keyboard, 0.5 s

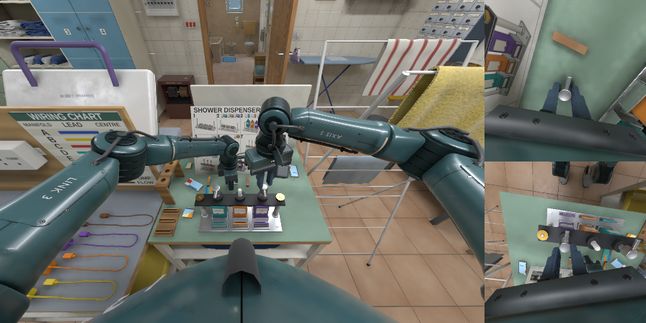R 65 367 298, 0 100 0, -93 0 -36, 20. L -50 549 433, -1 100 0, 20 0 -98, 23. Base. Head 0 44. Camera 565, 0 69 72, 100 0 0

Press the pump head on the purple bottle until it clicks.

R> f7 x12 L> x9
